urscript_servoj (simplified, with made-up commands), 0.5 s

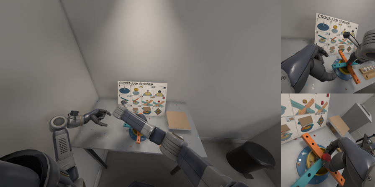R joints -31 56 -47 47 6 -111 121, 485 86 92, 1 1 -100, 45 -89 0, 24, tips 17 27 125, 24 65 125, 6 68 124, -10 43 56, -22 42 51. L joints 78 16 -36 101 71 -93 1, 426 284 192, 8 -80 -59, -100 -10 0, 41, tips 15 -8 125, 15 -85 126, 6 -43 74, -10 -41 66, -21 -39 60. Torso joints 660. Base. Camera 119 19 710, 75 12 -65, 16 -99 0
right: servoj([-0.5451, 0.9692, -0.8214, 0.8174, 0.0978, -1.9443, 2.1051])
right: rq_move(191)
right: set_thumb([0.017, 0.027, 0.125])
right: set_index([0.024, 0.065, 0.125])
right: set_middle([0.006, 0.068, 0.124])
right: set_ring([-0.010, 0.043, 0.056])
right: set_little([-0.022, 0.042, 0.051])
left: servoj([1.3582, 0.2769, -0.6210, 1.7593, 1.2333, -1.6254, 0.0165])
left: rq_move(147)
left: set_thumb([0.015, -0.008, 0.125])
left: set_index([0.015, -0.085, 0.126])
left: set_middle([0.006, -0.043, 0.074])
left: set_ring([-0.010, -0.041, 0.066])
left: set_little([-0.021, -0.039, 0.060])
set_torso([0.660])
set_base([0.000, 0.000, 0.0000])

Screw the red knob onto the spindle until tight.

right: servoj([-0.2401, 0.8156, -1.0747, 1.2701, 0.0510, -1.7053, 1.5334])
right: rq_move(171)
right: set_thumb([0.017, 0.023, 0.124])
right: set_index([0.024, 0.070, 0.125])
right: set_middle([0.006, 0.071, 0.124])
right: set_ring([-0.010, 0.042, 0.056])
right: set_little([-0.021, 0.041, 0.052])
left: servoj([1.3577, 0.2793, -0.6206, 1.7531, 1.2350, -1.6240, 0.0138])
left: set_thumb([0.015, -0.009, 0.125])
left: set_ring([-0.010, -0.040, 0.066])
set_base([0.000, 0.000, -0.0006])
